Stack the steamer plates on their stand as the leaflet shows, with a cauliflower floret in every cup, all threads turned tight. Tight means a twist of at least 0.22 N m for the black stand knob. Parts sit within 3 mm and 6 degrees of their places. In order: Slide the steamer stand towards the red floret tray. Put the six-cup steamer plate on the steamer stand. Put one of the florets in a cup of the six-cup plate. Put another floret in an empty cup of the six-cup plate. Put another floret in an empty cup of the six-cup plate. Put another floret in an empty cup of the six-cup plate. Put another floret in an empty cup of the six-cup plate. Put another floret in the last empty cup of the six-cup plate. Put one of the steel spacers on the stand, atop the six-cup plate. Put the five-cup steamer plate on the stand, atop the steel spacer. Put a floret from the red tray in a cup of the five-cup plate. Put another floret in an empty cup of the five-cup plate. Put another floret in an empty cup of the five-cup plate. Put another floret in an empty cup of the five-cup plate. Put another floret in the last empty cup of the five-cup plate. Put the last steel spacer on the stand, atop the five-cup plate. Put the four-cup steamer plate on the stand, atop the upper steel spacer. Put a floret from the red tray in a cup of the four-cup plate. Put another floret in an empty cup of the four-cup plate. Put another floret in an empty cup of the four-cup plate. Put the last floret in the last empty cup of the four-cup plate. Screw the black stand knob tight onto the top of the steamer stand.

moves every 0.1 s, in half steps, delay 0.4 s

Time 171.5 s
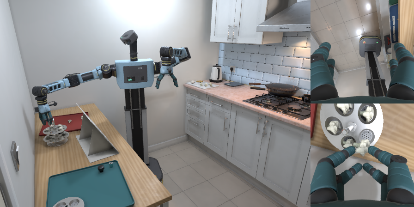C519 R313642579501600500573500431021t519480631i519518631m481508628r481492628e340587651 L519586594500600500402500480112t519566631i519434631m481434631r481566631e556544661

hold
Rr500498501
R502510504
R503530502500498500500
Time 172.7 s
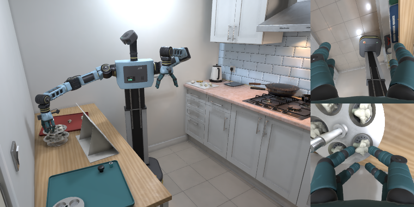C519 R316656577500600500573500432022t519479631i519518631m481513629r481487630e342592649 L519586594500600500402500480112t519566631i519434631m481434631r481566631e555544661

Rt500499500i500503500m500507501r500492501
Rm500505501
R503484502
R502464504
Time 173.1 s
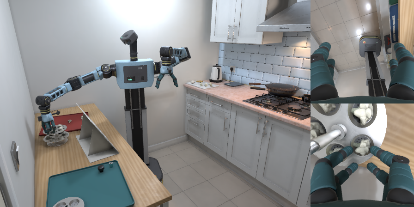C519 R316657577500600500573500432032t519475631i519523631m481518630r481482630e343593649 L519586594500600500402500480112t519566631i519434631m481434631r481566631e555544661

R516446498500492500500
R538440490500476500500
R575454473500450500500
R613478457500424500500
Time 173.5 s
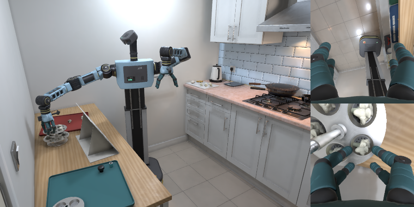C519 R316657577500600500573500432034t519475631i519525631m481524631r481476631e343593649 L519586594500600500402500480112t519566631i519434631m481434631r481566631e555544661

R637512447500408500500
R643544444500404500500
R626562452500416500500
R598562465498434499500
